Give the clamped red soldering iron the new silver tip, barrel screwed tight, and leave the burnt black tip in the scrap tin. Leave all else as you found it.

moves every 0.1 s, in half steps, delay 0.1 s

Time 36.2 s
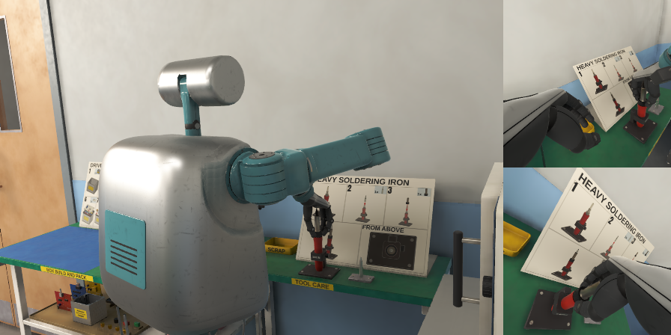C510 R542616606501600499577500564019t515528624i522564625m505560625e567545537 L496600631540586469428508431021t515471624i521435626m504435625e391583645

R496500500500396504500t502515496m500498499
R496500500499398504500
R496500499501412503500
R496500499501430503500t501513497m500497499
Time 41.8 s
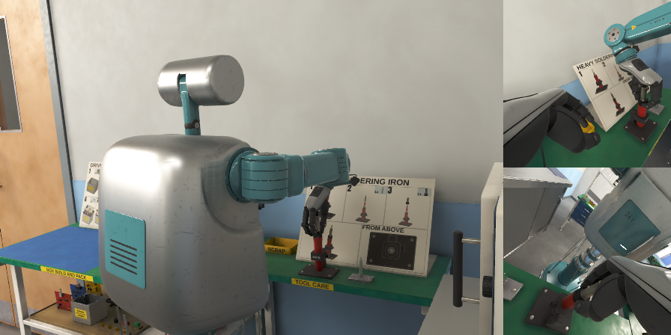C510 R541616606500600500436500423020t515528624i521565626m504562625e544558560 L496600631539586469428508431021t515471624i521435626m504435625e391583645

R504500500500394500500
R504500501500394500500
R504500501500394500500e524484488
R502500501500392500500e537494478
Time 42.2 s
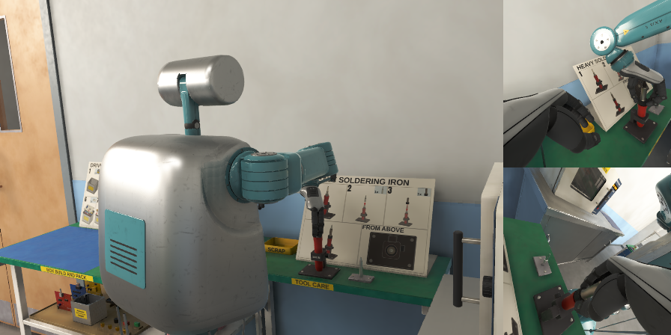C510 R541616606499600500508500400020t514529624i521565626m504563625e539554563 L496600631539586469428508431021t515471624i521435626m504435625e391583645

R502500501500392500500e543500472
R502500501502394501500e547494467
R502500501502394501500e552498460
R501500503502394501500
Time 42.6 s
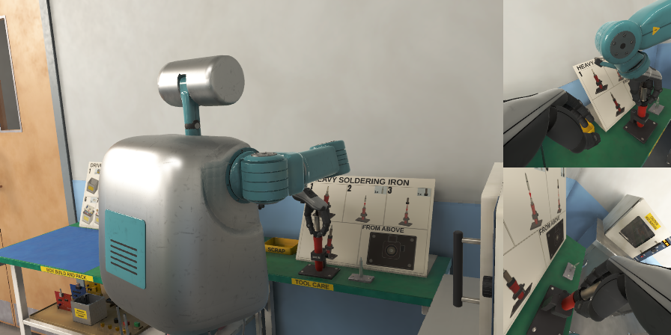C510 R541616606500600499576499435020t514528624i521564626m504563625e547553558 L496600631540586469428508431021t515471624i521435626m504435625e391583645

R501500503501394503500
R501500503501394503500
R501500503501394503500t504514496m500496498
R499500502501392503500
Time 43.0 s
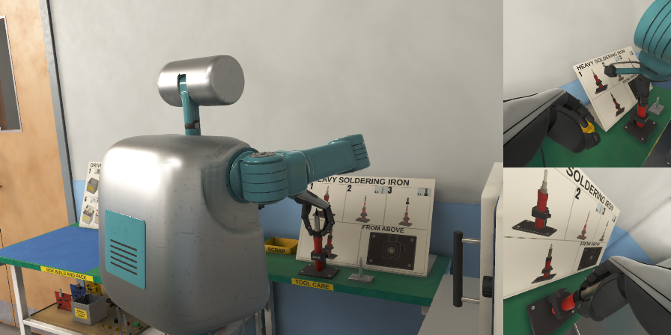C510 R542616606501600499600499497020t513528624i521564626m504562625e558549549 L496600631540586469428508431021t515471624i521435626m504435625e391583645

R499500502501392503500
R497500501501392503500
R498500499501392503500m500498500
R498500499500396504500
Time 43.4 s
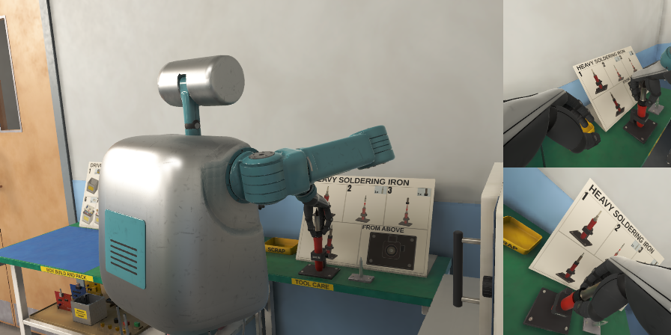C510 R542616606501600499566500575020t515527624i521563625m504561624e569544534 L496600631540586469428508431021t515471624i521435626m504435625e391583645

R496500499500400504500
R496500499500410504500
R496500499501424503500
R498500499502450501500t500507498i500494498m500499499
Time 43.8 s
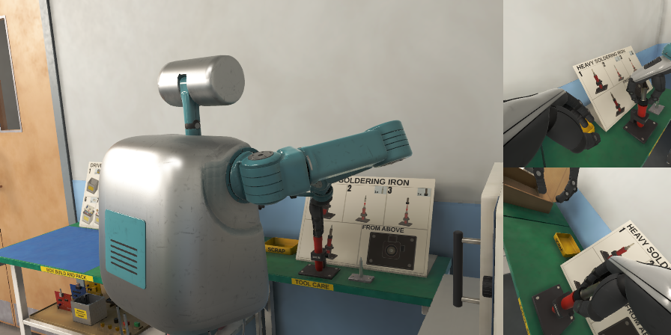C510 R542616606501600499501501600020t516528624i521564626m504561625e573540522 L496600631539586469428508431021t515471624i521435626m504435625e391583645

R498500499502476501500t500499500i500499500m500499500
R498500499499506502500t500499500i500501500m500501500
R498500499499534502500t500498500i500501500m500502500
R499502497498562499500t500498500i500502500m500502500e503524503
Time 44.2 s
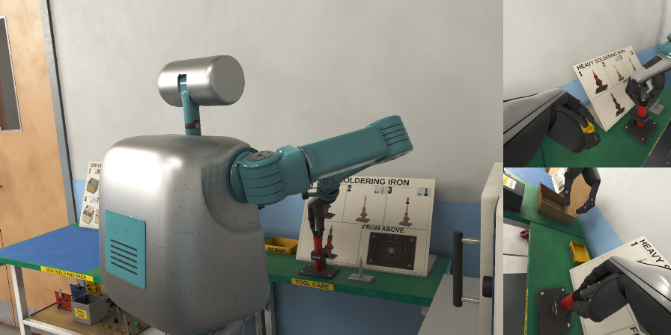C510 R542616606500600500481500598022t516526624i521565626m504562625e573538522 L496600631539586469428508431021t515471624i521435626m504435625e391583645

R500500500500588500500t501497500i500503500m500503500
R501498503501602498500t500497500i500505500m500507500
R501498503503606499500t500498500i500504499m501507500
R499498502503608499500m500504500
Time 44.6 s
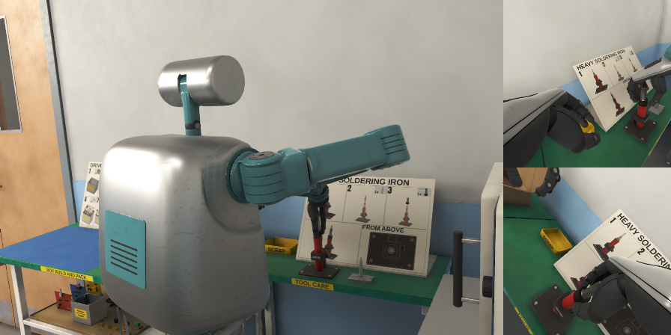C510 R542616606500600499537501593029t516523624i521569626m504567625e572544526 L496600631539586469428508431021t515471624i521435626m504435625e391583645

R499500502501608498500i501500500m500501500
R500500500498608499500i500499500
R500500500498606499500
R500500500500606500500e443512568
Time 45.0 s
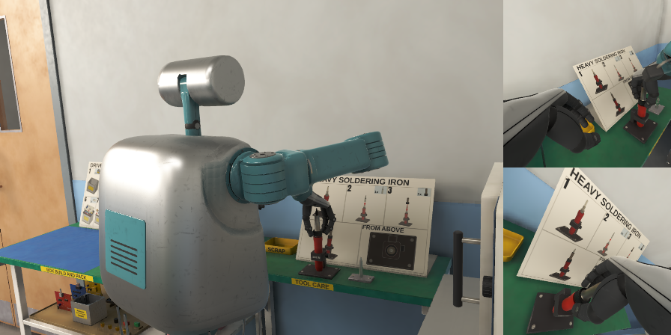C510 R542616606500600500592500539033t516523624i521571625m504571625e564548542 L496600631539586469428508431021t515471624i521435626m504435625e391583645

R498500499500606500500e438488564
R500498500500606500500
R499498502500606500500t499500500e451532543
R500502500500606500500
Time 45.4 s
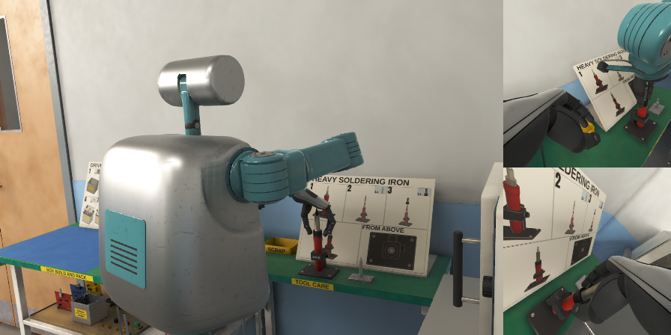C510 R542616606500600500593501463033t516522624i521571625m504571625e552549554 L496600631539586469428508431021t515471624i521435626m504435625e391583645

R501502498498606499500e455520532
R501500498498606499500e457500528
R502500501501606498500e463498524
R502500501501606498500
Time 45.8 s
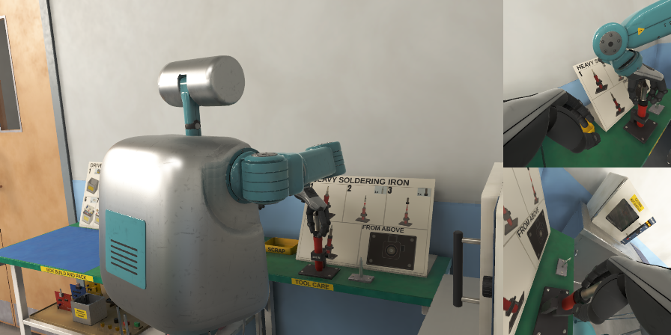C510 R541616606499600499540500408033t515522624i521571625m504571625e542554561 L496600631539586469428508431021t515471624i521435626m504435625e391583645

R502500501500604500500
R502500501502604501500
R502500501501606498500e532504478
R503500499500606500500
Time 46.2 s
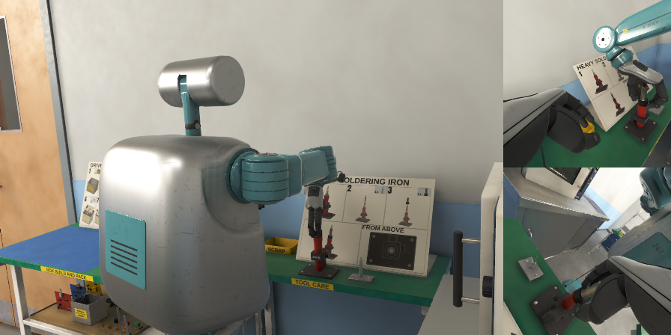C510 R541616606500600500464500407033t515522624i521571625m504571625e539557563 L496600632539586469428508431021t515471624i521435626m504435625e391583645

R503500499500606500500
R501500498500606500500
R501500498500606500500
R500500500502606501500
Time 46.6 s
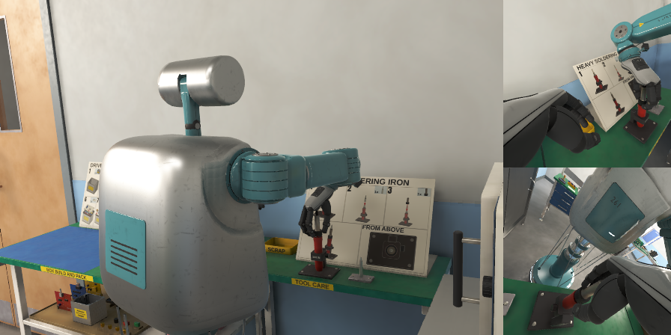C510 R542616606501600500409501459033t515522624i521571625m504571625e555557552 L496600631539586469428508431021t515471624i521435626m504435625e391583645

R500500500502606501500
R501500498502606501500
R501500498502606501500
R498498499502596501500t500504500i500496500m500495500
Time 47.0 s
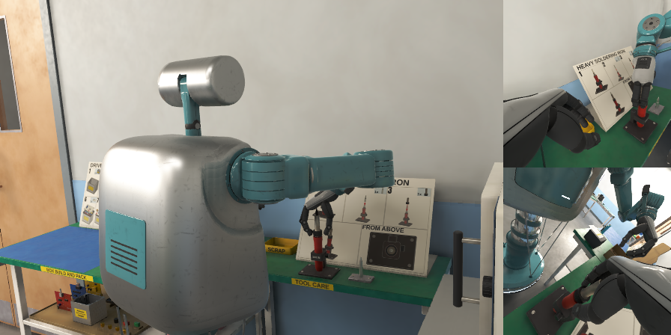C510 R542616606501600499406501535033t515522624i521571625m504571625e570556532 L496600631539586469428508431021t515471624i521435626m504435625e391583645

R496498499502576501500
R496498499502550501500i500496500m500495500
R498500499502522501500t500503500i500496500m500495500
Rt500503500i500496500m500495500
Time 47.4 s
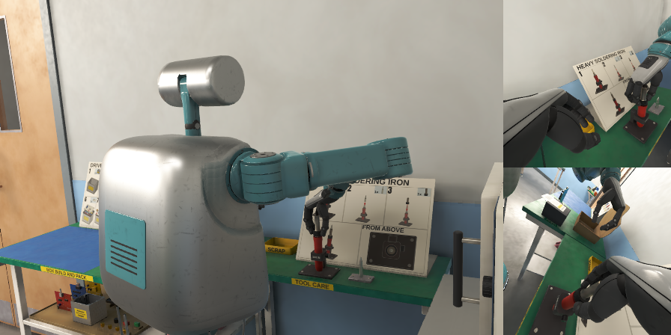C510 R541616606500600500439501580025t515526624i521567625m504566625e574549522 L496600631539586469428508431021t515471624i521435626m504435625e391583645

Rt500498500i500501500m500495500
Ri500501500m500495500
R500500500500500500500t501504499i500497499m500499499
R501500498500496500500t501510498i500493498m501498498
